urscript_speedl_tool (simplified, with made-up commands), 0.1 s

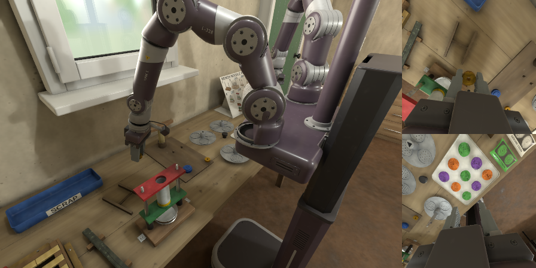R 371 393 996, 0 100 -1, 98 0 19, 42. L -228 457 575, -20 98 5, 22 0 98, 28. Base. Camera 666, 1 53 85, 100 -1 0

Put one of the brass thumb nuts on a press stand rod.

right: speedl(in_tool([0.000, 0.000, 0.000, 0.00, 0.00, 0.00]), a=5)
right: rq_move(140)
left: speedl(in_tool([0.018, -0.189, -0.115, 0.11, 0.02, -0.47]), a=5)
left: rq_move(205)
set_base([0.000, 0.000, 0.00])
